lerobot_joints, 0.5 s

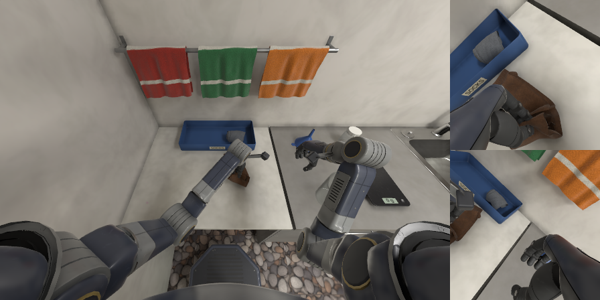R joints 37 21 -11 117 24 -104 -20, 435 -306 490, 0 0 -100, 99 14 0, 43, tips 15 18 124, 21 75 125, 4 76 125, -13 76 122, -28 78 109. L joints -29 33 -13 69 -4 -86 39, 470 -71 333, -32 0 -95, -95 4 32, 1, tips 14 -35 125, 20 -51 126, 4 -51 125, -12 -47 122, -28 -49 109. Torso joints 752. Base. Head 0 52. Camera 109 -2 984, 62 0 -79, 0 -100 0
{"right_j1.pos": 37.0, "right_j2.pos": 20.8, "right_j3.pos": -11.2, "right_j4.pos": 117.4, "right_j5.pos": 24.0, "right_j6.pos": -104.0, "right_j7.pos": -20.5, "right_grip.pos": 44, "right_thumb_x.pos": 15.3, "right_thumb_y.pos": 17.9, "right_thumb_z.pos": 124.4, "right_index_x.pos": 20.9, "right_index_y.pos": 75.3, "right_index_z.pos": 125.2, "right_middle_x.pos": 3.9, "right_middle_y.pos": 75.6, "right_middle_z.pos": 125.1, "right_ring_x.pos": -12.8, "right_ring_y.pos": 75.6, "right_ring_z.pos": 121.9, "right_little_x.pos": -27.7, "right_little_y.pos": 77.7, "right_little_z.pos": 109.3, "left_j1.pos": -28.8, "left_j2.pos": 33.0, "left_j3.pos": -13.0, "left_j4.pos": 69.1, "left_j5.pos": -3.6, "left_j6.pos": -86.5, "left_j7.pos": 38.5, "left_grip.pos": 1, "left_thumb_x.pos": 13.5, "left_thumb_y.pos": -35.0, "left_thumb_z.pos": 124.8, "left_index_x.pos": 20.4, "left_index_y.pos": -50.7, "left_index_z.pos": 125.7, "left_middle_x.pos": 3.7, "left_middle_y.pos": -50.7, "left_middle_z.pos": 125.3, "left_ring_x.pos": -12.4, "left_ring_y.pos": -46.9, "left_ring_z.pos": 122.1, "left_little_x.pos": -27.6, "left_little_y.pos": -49.3, "left_little_z.pos": 109.2, "t1.pos": 752.0, "forward.pos": 0.0, "left.pos": 0.0, "turn_left.pos": 0.0, "pan.pos": 0.0, "tilt.pos": 51.9}

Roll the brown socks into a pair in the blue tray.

{"right_j1.pos": 37.0, "right_j2.pos": 20.8, "right_j3.pos": -11.2, "right_j4.pos": 117.4, "right_j5.pos": 24.0, "right_j6.pos": -104.0, "right_j7.pos": -20.5, "right_grip.pos": 44, "right_thumb_x.pos": 15.4, "right_thumb_y.pos": 17.9, "right_thumb_z.pos": 124.4, "right_index_x.pos": 20.9, "right_index_y.pos": 75.4, "right_index_z.pos": 125.2, "right_middle_x.pos": 3.9, "right_middle_y.pos": 75.7, "right_middle_z.pos": 125.1, "right_ring_x.pos": -12.8, "right_ring_y.pos": 75.7, "right_ring_z.pos": 121.9, "right_little_x.pos": -27.6, "right_little_y.pos": 77.5, "right_little_z.pos": 109.3, "left_j1.pos": -29.3, "left_j2.pos": 43.4, "left_j3.pos": -7.8, "left_j4.pos": 50.8, "left_j5.pos": 0.4, "left_j6.pos": -88.5, "left_j7.pos": 46.1, "left_grip.pos": 0, "left_thumb_x.pos": 19.0, "left_thumb_y.pos": -68.9, "left_thumb_z.pos": 109.1, "left_index_x.pos": 19.2, "left_index_y.pos": -30.9, "left_index_z.pos": 116.5, "left_middle_x.pos": 4.6, "left_middle_y.pos": -42.1, "left_middle_z.pos": 120.9, "left_ring_x.pos": -12.4, "left_ring_y.pos": -46.6, "left_ring_z.pos": 122.0, "left_little_x.pos": -27.5, "left_little_y.pos": -49.5, "left_little_z.pos": 109.2, "t1.pos": 752.0, "forward.pos": 0.0, "left.pos": 0.0, "turn_left.pos": 0.0, "pan.pos": 0.1, "tilt.pos": 51.9}
